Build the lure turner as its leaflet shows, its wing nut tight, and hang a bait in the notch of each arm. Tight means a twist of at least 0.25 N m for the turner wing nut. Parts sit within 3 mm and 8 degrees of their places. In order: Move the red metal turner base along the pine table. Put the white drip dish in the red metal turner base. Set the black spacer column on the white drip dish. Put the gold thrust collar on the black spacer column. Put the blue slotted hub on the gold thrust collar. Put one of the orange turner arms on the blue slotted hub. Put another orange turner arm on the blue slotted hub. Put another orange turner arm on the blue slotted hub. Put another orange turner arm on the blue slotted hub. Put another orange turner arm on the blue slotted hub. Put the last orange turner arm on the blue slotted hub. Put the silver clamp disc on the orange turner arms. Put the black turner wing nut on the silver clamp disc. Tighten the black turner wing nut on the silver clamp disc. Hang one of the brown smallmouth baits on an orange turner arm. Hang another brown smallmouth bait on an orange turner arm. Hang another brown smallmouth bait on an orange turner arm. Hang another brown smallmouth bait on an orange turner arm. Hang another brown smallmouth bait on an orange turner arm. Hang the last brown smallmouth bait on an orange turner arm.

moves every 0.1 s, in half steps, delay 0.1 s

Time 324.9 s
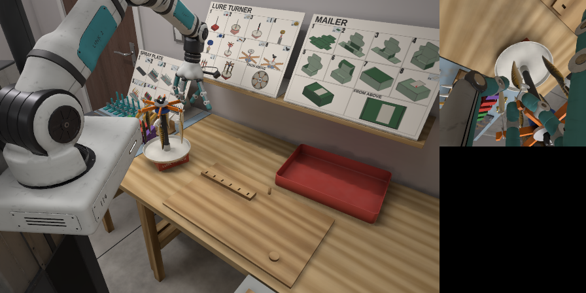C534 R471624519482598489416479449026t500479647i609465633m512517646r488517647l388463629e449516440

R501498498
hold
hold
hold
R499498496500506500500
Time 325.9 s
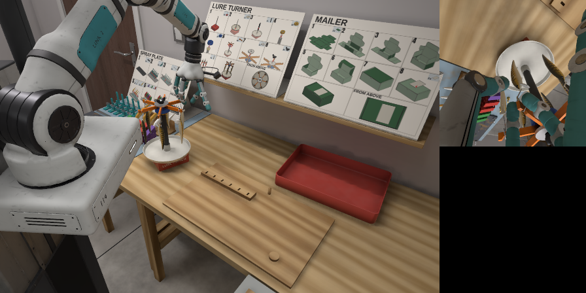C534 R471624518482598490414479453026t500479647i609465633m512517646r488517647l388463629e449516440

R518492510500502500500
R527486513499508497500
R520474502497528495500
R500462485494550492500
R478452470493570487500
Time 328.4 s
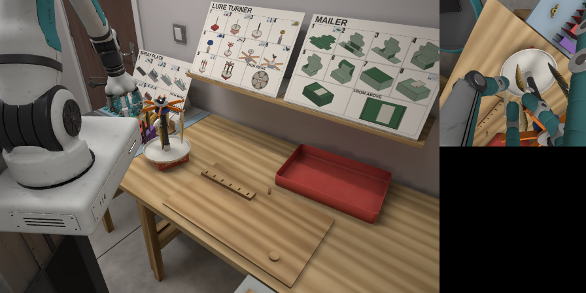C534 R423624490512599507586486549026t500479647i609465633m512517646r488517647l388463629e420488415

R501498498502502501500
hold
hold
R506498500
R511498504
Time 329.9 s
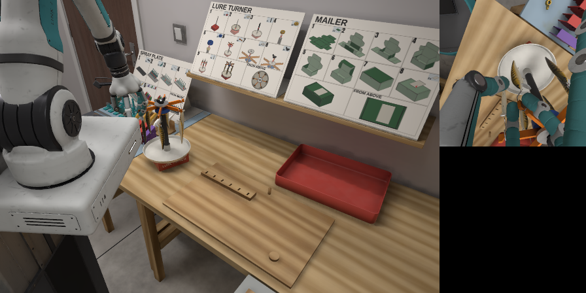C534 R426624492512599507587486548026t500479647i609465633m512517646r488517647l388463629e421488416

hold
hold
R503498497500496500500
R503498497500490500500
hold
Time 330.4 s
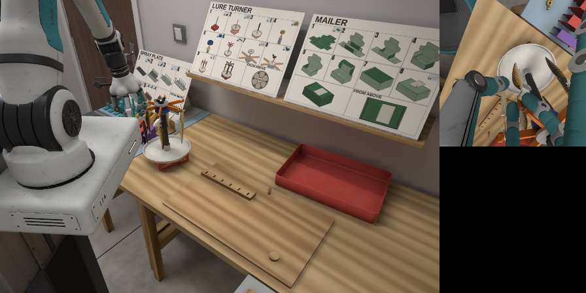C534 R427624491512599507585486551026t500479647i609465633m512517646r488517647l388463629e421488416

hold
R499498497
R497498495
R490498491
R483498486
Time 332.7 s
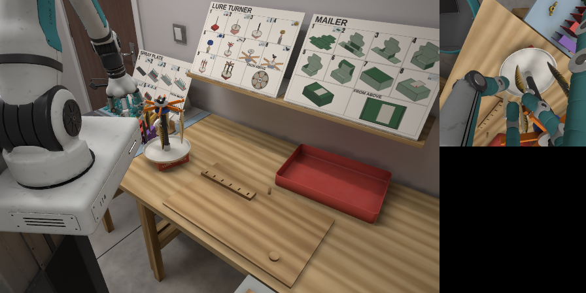C534 R425624490511599507584486552026t500479647i609465633m512517646r488517647l388463629e420488415

R511496504
R508498502
R506498502
hold
hold
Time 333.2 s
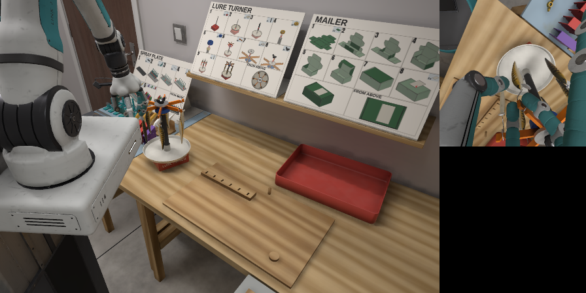C534 R427624492512599507584486552026t500479647i609465633m512517646r488517647l388463629e421488416

hold
hold
hold
hold
hold
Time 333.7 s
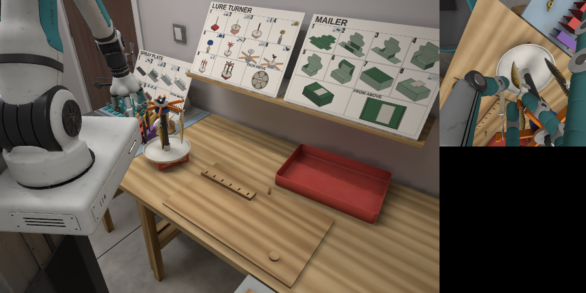C534 R427624492512599508584486552026t500479647i609465633m512517646r488517647l388463629e421488416

hold
hold
hold
R497500495
R490500491
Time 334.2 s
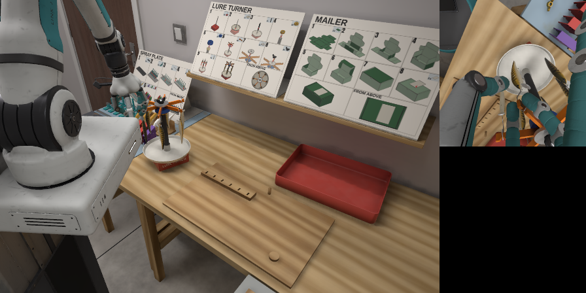C534 R427624491512599508584486552026t500479647i609465633m512517646r488517647l388463629e421488416

R483498486
R478498485
R476498482
R485498487
hold
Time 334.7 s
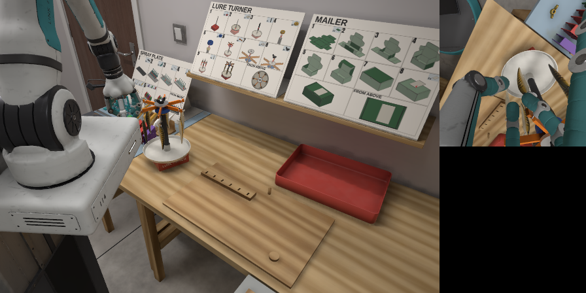C534 R421624488512599508584486552026t500479647i609465633m512517646r488517647l388463629e419487414

hold
hold
R497476495t500497500m502503500r498503500
R497454491t500493500m504506500r496506500
R521444486t500490500m506508500r494508500
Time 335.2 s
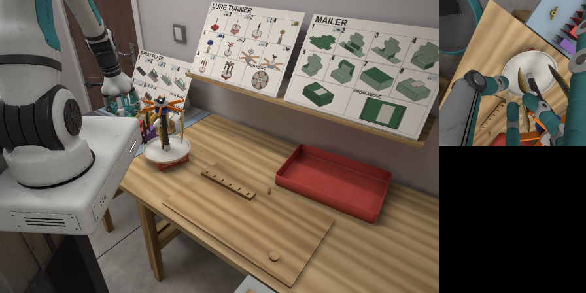C534 R421619488512599508584486552032t500476647i609465633m514519646r486519647l388463629e419485410

R550444480t500489500m507509500r493509500
R571440459t500489500m507510500r493509500
R576438436t500489500m507510500r493509500
R561438416t500489500m507510500r493510500
R538438411t500489500m507509500r493510500
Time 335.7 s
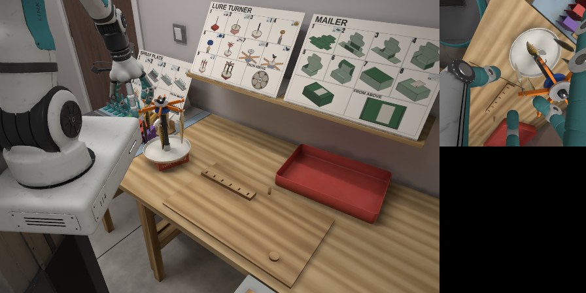C534 R437604475511599508584486552066t500458647i609465633m524533646r476533647l388463629e424478389

R500440425t500489500m507509500r493510500
R467444444m505507500r495507500
R448454465
R446466477
R466482489
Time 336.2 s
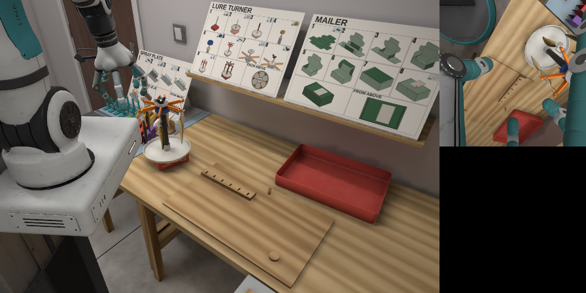C534 R429590461512599508584486552088t500448647i609465633m531542646r469542647l388463629e422476368

hold
R499498497
hold
hold
hold
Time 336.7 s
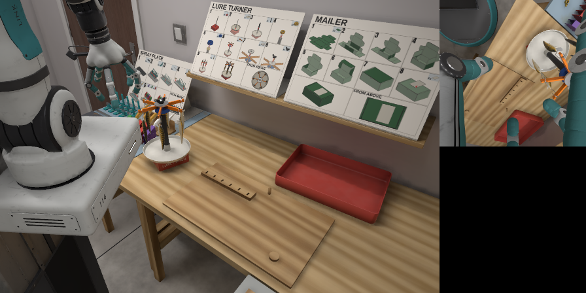C534 R428590461512599508584486552089t500448647i609465633m531542646r469542647l388463629e422476368

hold
hold
hold
hold
hold
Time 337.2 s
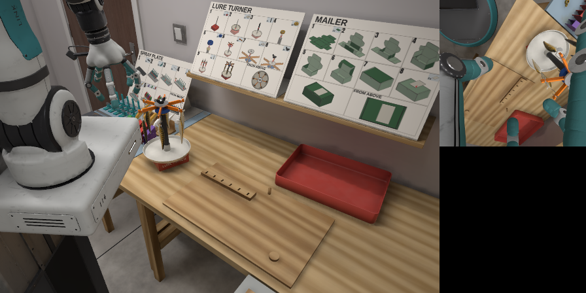C534 R428590461512599508584486552089t500448647i609465633m531542646r469542647l388463629e422476368

done
